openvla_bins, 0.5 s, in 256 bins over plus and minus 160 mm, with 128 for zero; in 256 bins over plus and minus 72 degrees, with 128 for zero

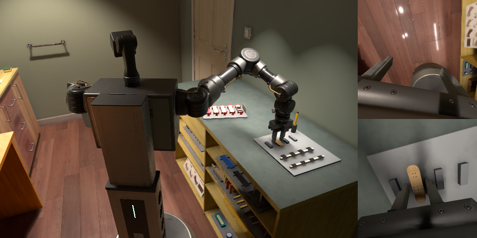R 519 110 1288, 4 86 51, 94 -20 27, 38. L -426 56 1742, 4 86 51, 99 2 -11, 110. Camera 1650, -4 -86 -51

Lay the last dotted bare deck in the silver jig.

128 127 128 128 128 128 52 128 128 128 128 128 128 255
